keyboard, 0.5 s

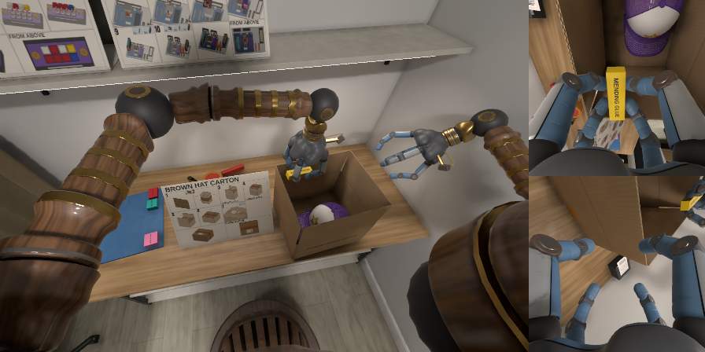R 474 585 537, -70 71 10, -39 -50 78, 99, tips 0 -60 179, 59 0 179, 0 59 179, -60 0 179. L 131 582 481, -6 100 3, 87 7 -50, 36, tips 0 28 177, 28 -2 178, 2 -27 177, -28 2 177. Base. Camera 903, 0 78 62, 100 0 0

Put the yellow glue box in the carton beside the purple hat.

R> a1 L> d2 f145 x15
